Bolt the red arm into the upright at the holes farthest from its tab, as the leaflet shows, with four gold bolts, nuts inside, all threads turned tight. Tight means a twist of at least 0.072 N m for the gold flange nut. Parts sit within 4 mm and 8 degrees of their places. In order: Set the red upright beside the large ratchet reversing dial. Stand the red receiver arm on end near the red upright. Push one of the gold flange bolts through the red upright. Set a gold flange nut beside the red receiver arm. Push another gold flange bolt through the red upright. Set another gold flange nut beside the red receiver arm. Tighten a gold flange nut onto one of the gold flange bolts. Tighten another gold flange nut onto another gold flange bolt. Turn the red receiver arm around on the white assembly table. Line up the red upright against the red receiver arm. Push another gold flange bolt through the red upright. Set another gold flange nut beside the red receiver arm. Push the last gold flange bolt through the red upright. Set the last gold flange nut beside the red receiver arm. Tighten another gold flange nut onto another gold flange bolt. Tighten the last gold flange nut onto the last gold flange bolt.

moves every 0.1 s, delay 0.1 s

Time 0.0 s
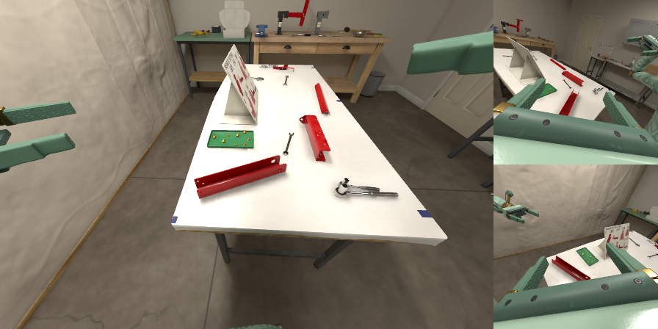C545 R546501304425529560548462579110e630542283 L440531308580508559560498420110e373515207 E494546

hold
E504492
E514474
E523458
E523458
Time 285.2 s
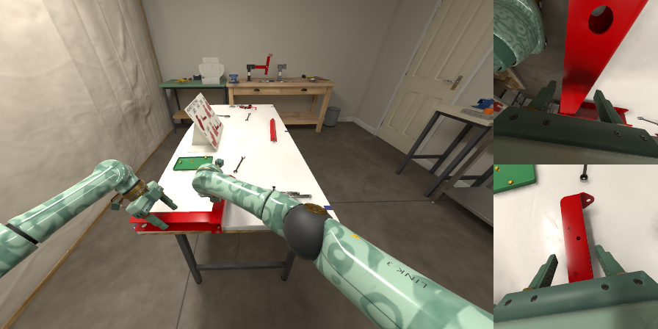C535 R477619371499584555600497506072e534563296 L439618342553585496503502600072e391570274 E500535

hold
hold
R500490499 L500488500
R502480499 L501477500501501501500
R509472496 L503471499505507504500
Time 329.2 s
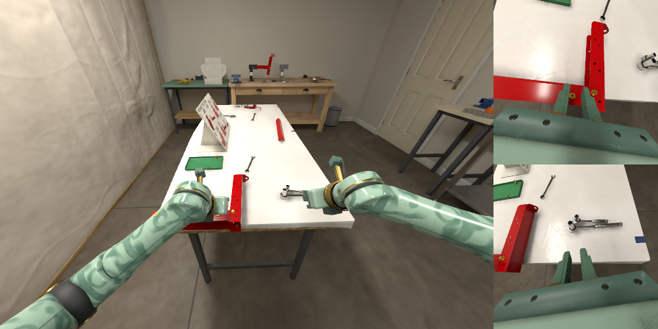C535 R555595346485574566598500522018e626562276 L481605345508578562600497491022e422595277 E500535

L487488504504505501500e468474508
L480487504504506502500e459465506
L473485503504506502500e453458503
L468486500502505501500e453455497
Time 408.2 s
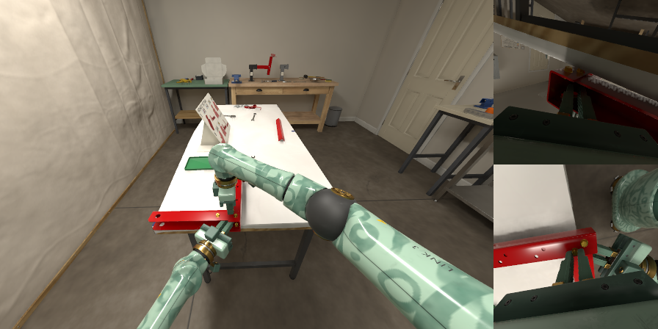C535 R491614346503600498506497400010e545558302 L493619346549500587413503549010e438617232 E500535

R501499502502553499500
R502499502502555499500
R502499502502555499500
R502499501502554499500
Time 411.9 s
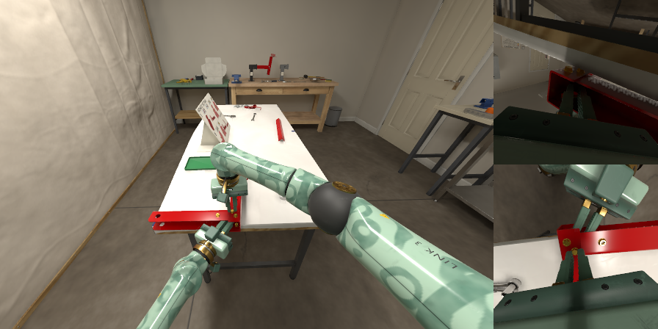C535 R492614348503600497400502496010e546555303 L493619346549500587413503549010e437617232 E500535

R502499500501531499507
R500499499500506500500
R499499499500478501500
R498500500499456501500
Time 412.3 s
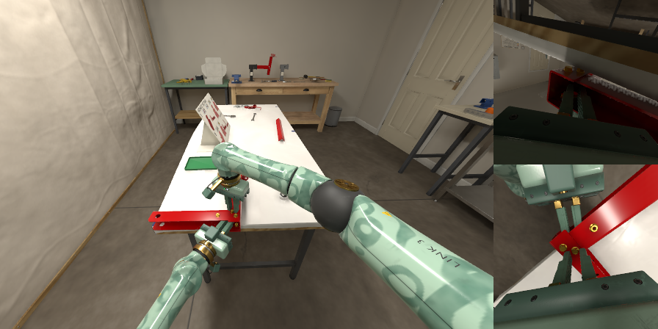C535 R493614348503600497409504541017e547554303 L493619346549500587413503549010e438617232 E500535

R498500500498447501500
R497500499498445501500
R498500498499445501500
R498500498499446501500
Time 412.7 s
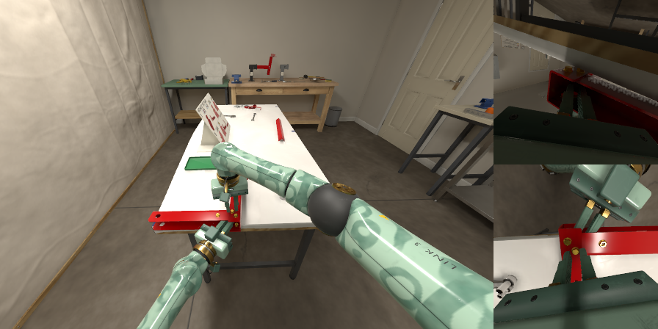C535 R492614348502600497405501468017e546556302 L493619346549500587413503549010e438617232 E500535

R498499498499446501500e498501500
R498500497498445501500
R499500497498445501500
R500500497499450501483
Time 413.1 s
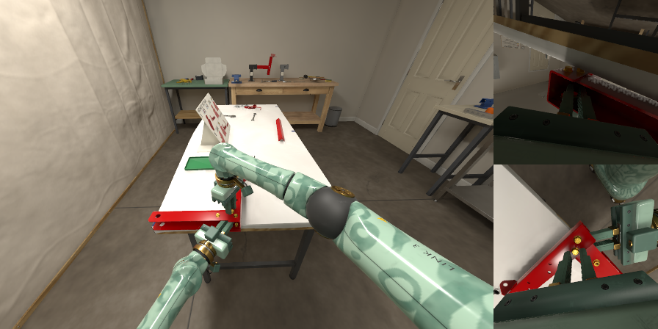C535 R491614347502600497460498408017e545558302 L493619346549500587413503549010e438617232 E500535

R500499498500469500500
R500499499500489500500
hold
R500499500500504500500
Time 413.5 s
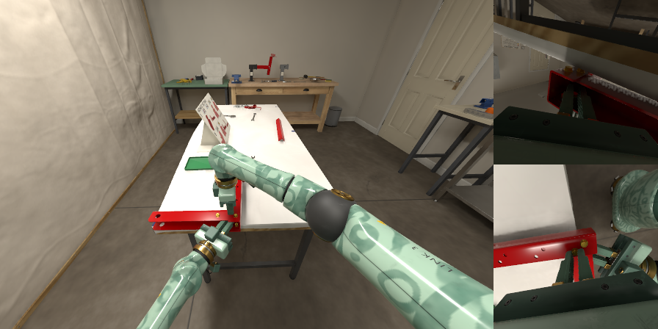C535 R491614346503600497508497400010e545559302 L493619346549500587413503549010e437617232 E500535

R500499501501524499500
R500499502502544499500
R500499502502553499500
R501499502502554499500
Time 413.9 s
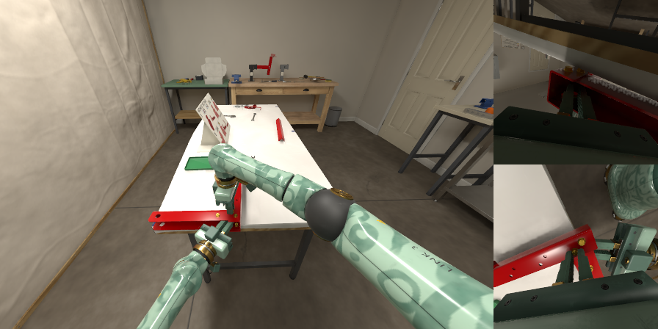C535 R491614347503600497473498404010e545558302 L493619346549500587413504549010e438617232 E500535

R502499502502554499500e503493503
R502499502502553499500
R499500499499481500500
hold
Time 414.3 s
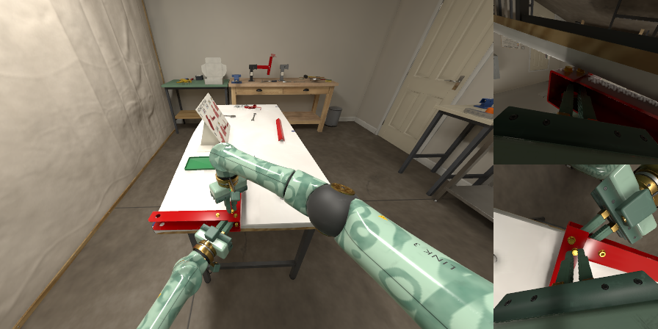C535 R492614347503600497411501453010e545556303 L493619346549500587413504549010e438617232 E500535

hold
hold
hold
R501499500501510500500
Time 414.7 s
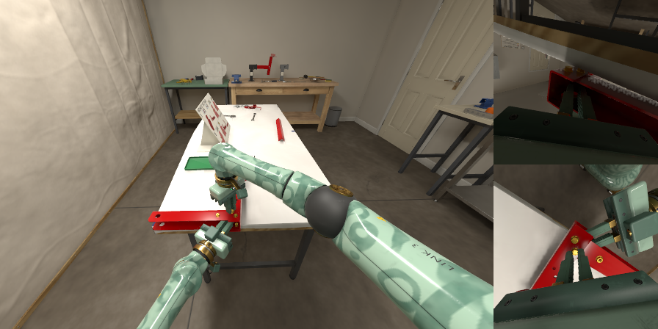C535 R491614347503600497434500425010e544557302 L493619346549500587413504549010e438617232 E500535

R501499500501521500500
R501499500501525500500
R501499500501524499500
R501499500501515499500
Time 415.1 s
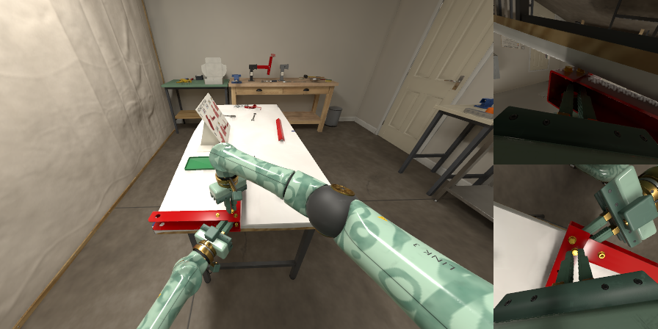C535 R491614347503600497418501443010e545557302 L493619346549500587413504549010e438617232 E500535

R501499500500506500500
hold
hold
R501499500501511499500
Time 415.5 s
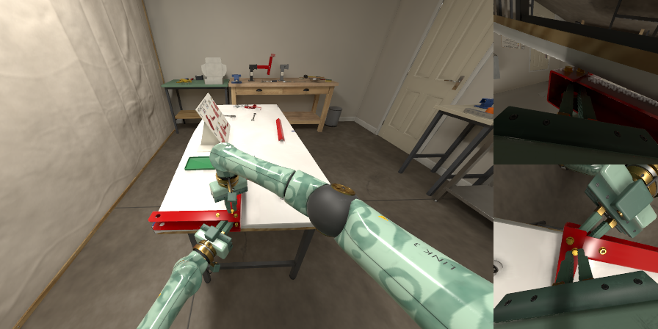C535 R492614347503600497411501455010e545556302 L493619346549500587413504549010e438617232 E500535

R501499500501522499500
R501499500501525500500
R502499500501524500500
R501499500500515500500
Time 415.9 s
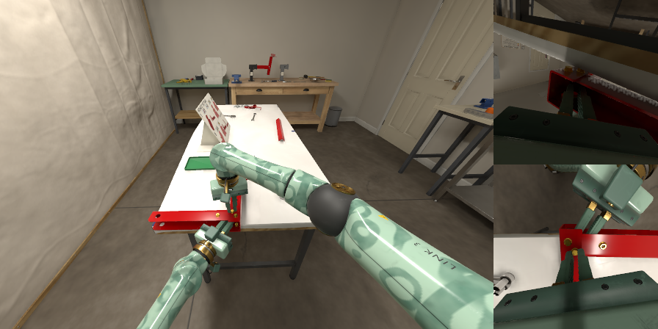C535 R492614347503600497402502478010e546556303 L493619346549500587413504549010e438617232 E500535

hold
hold
R501499500501512499500
R502499500501522499500
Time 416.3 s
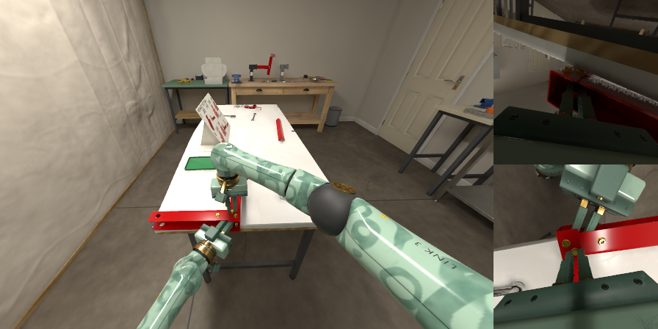C535 R492614347503600497400502491010e546556303 L493619346549500587413504549010e438617232 E500535

R502499500501525499500
R502499500501524499500
R501499499501515500500
R501499499500505500500
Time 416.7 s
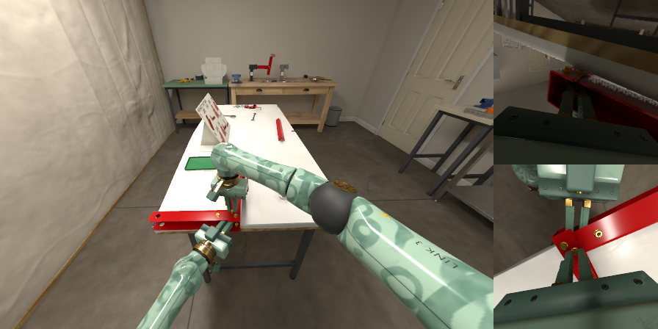C535 R493614348503600497403504525011e547555303 L493619346549500587413504549010e438617232 E500535

hold
hold
R501499499500500500510
R501499499500500500506
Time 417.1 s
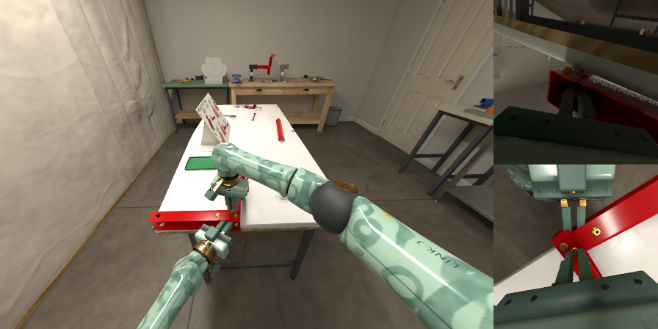C535 R493614347503600497405503530011e547555303 L493619346549500587413504549010e438617232 E500535

R500499499
hold
hold
hold
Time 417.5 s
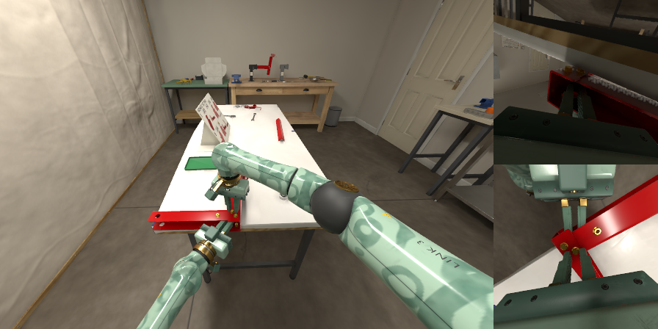C535 R493614347503600497405503530017e547555303 L493619346549500587413503549010e438617232 E500535

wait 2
L500499500500500500510
L500499500500500500504
hold
L501499499
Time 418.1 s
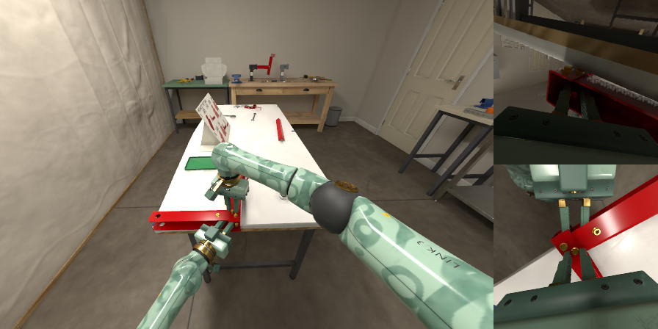C535 R493614347503600497405503530017e547555303 L493619346549500587413504549014e438617232 E500535

hold
hold
hold
hold
R500494499500499500500 L500501500
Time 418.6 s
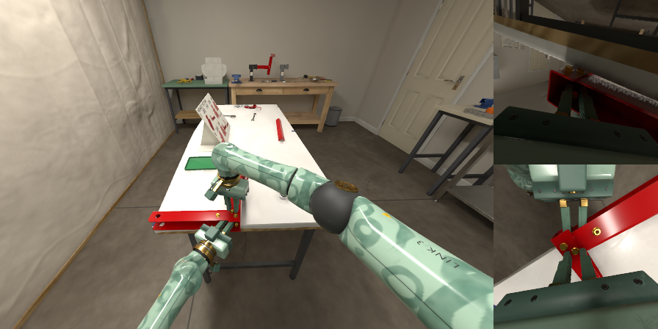C535 R493614347503600497405503530017e547555303 L493618346549500587413504549014e438617232 E500535

R501488499500497500500 L499503498
R502484498500489500500 L496502492
R502484495500480500500 L492502485
R503488492499471500500 L486501476
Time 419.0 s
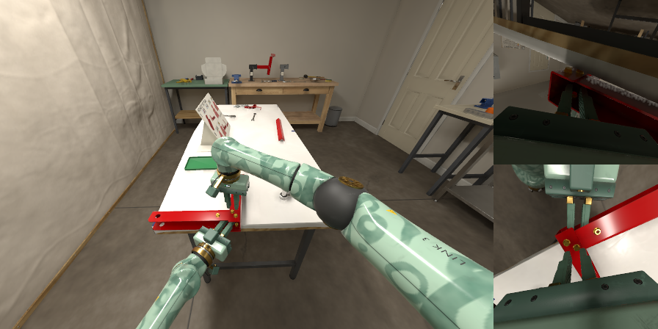C535 R493608347503600498402503518017e548553304 L492619344549500587413504549014e436617231 E500535

R503492492498464500500 L482500469501500501500
R504494492498461500500 L483498471505500508500
R504496491499464500500 L487496478510500517500
R503497493499472501500 L493494487516500528500
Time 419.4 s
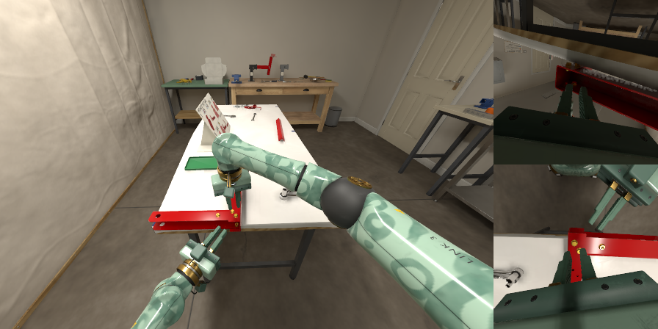C535 R495605343503600498407502464017e552554305 L485619332549500587413493549014e428615220 E500535

R502498496499482500500 L498493494521500537500
R500499498499491500500 L499493498524500541500
L499492498524500541500
L500492498523500540500
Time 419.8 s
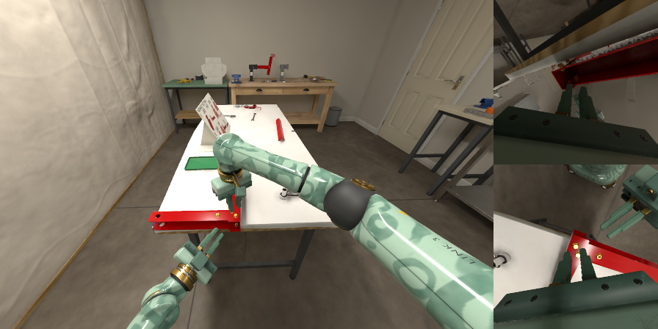C535 R495604342503600497418501443017e554555305 L483617329549500587434434536014e425614217 E500535

L500492498523500541500
L500492499523500541500
L500493499524500541500
L500493498524500541500
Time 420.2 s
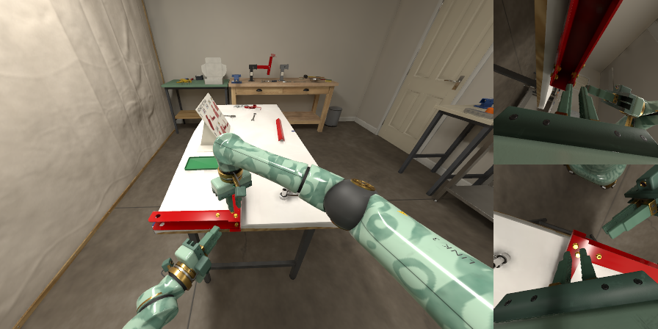C535 R495604342503600497418501443017e554555305 L483613329548500587490401506014e423614217 E500535

L500492498523500541500
L499492499523500541500
L499492499523500541500e492497504
L500492498523501540500e491497504
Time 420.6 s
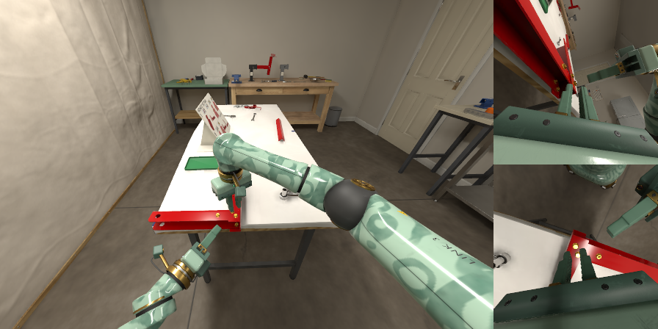C535 R495604342503600497418501443017e554555305 L483610328548500588551419472014e419613218 E500535

L500492499523501540500e489496506
L499494502523500539500e487495511
L498495507520500535515e486495516
L497497521513501524500
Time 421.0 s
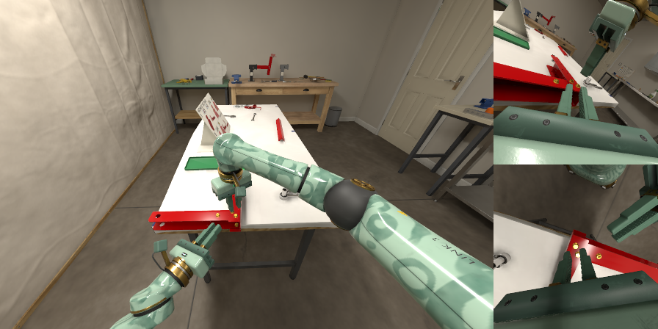C535 R495604342503600497418501443017e554555305 L483607329548500588585476453014e415611222 E500535

L496500534506501513500
L496505534502500506500
L496508526
L498508513
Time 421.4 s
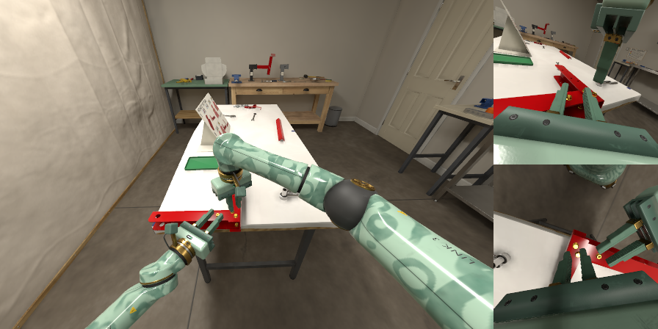C535 R495604342503600497418501443017e554555305 L481608342549502587587497451029e411609235 E500535

L499507504
L500504500
hold
hold
